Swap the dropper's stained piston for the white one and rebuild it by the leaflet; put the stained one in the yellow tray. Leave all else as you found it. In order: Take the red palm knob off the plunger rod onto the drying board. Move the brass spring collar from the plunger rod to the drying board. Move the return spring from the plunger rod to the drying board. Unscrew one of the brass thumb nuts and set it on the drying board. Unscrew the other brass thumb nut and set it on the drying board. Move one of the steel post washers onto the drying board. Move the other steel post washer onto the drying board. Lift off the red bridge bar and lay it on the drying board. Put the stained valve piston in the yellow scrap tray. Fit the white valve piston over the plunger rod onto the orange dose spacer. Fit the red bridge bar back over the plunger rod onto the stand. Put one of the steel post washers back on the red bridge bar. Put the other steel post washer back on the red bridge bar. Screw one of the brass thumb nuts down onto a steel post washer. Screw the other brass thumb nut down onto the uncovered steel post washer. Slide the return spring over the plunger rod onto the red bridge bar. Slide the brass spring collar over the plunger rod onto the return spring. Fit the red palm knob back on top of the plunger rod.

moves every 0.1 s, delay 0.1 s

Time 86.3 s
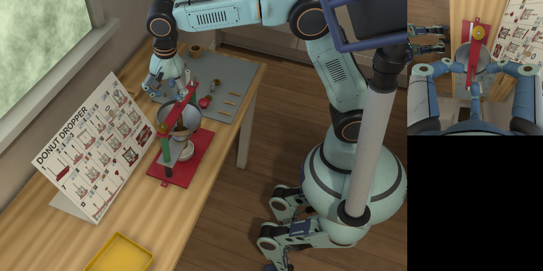C550 R476693454500600501428499569043t500470632i525515632m474515632e561623446

R492524479499514500500
R496533490499514501500
R499532496499511501500
R500525499500508500500
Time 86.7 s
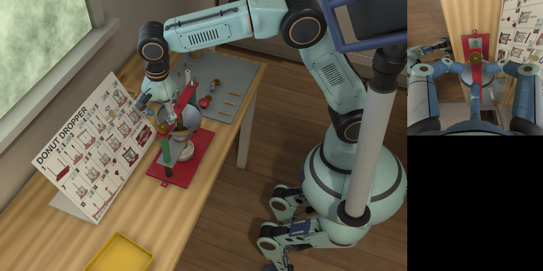C550 R471703441500600500447500585043t500470632i525515632m474515632e556625443

R500513501500504500500
hold
hold
hold
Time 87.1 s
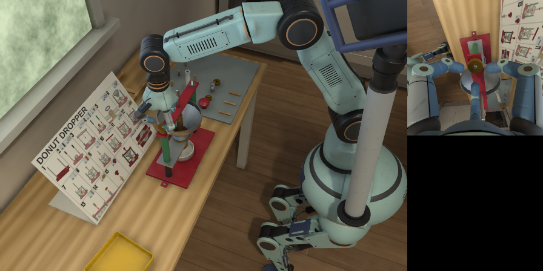C550 R471710440500600500454500589043t500470632i525515632m474515632e555626443

R499508500
R499516500
R499519500
R499517500
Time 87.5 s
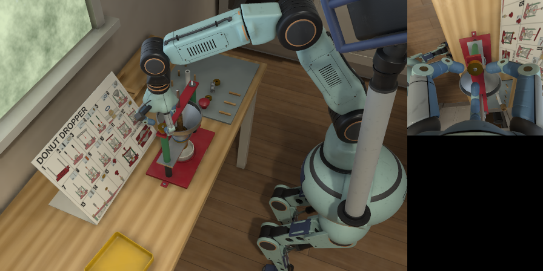C550 R470713440500600500454500589043t500470632i525515632m474515632e554627443

R500510500
hold
R500500500
Rt500503500i495497500m505497500
